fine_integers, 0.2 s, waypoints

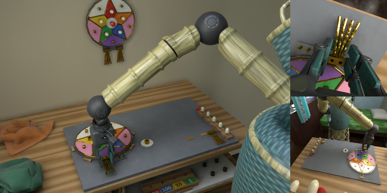R 632 277 836, -1 0 -100, 21 98 0, 34. Camera -221 667 1626, 72 -49 -49, -58 -81 -3
63198,27719,83644,-3369,-31125,-5,3437

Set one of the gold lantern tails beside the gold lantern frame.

63219,27707,83026,-3373,-31129,-11,3280
